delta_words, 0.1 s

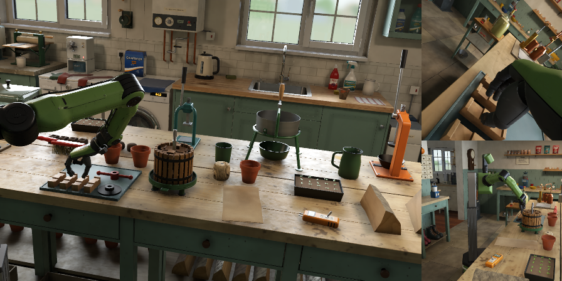R -469 697 1518, -15 99 8, -99 -15 5, 31, tips 15 24 125, 23 69 125, 6 70 125, -10 40 66. Base. Camera 766, 2 33 95, 100 -7 0

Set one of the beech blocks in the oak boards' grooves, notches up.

R down 4 cw 2 tipright 1 close 1t500500499i500500500m500500500r500500500 B500500500
